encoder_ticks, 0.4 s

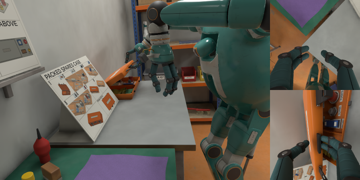R joints 69 86 -62 135 40 -78 -88, 490 -315 167, 68 -19 -70, -68 19 -71, 30, tips 0 -24 146, 12 23 147, -12 23 146. L joints 76 82 -53 107 -84 95 -20, 446 331 188, 0 0 -100, 44 -90 -1, 32, tips 0 25 145, 12 -24 147, -12 -24 147. Torso joints 464. Base. Camera 601 974 400, -9 -95 -30, -99 13 -9
2831,3023,1341,3586,2498,1165,1044,30,0,-24,146,12,23,147,-12,23,146,2915,2981,1448,3265,1089,3125,1820,32,0,25,145,12,-24,147,-12,-24,147,464,0,0,2048

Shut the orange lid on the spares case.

2692,2953,1261,3641,2157,1096,1173,30,0,-24,145,12,23,147,-12,23,146,2914,2981,1448,3266,1089,3124,1820,32,0,25,145,12,-24,146,-12,-24,147,464,0,0,2048
